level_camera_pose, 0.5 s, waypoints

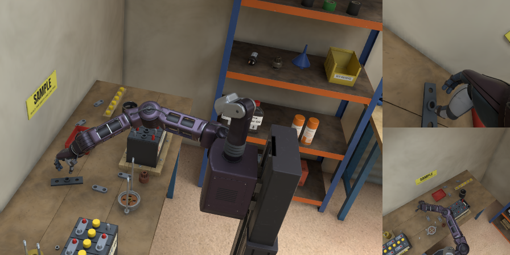R -365 1158 1186, 0 100 0, -94 0 35, 34, tips 13 16 105, 20 63 105, 5 63 105, -9 34 56, -18 33 50. Base. Camera 2011, 8 59 80, 99 -13 0
R409789547500600500406500535034t500500500i500500500m500500500r500500500l500500500 B500500500

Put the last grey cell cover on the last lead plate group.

R410803547500600500407500536035
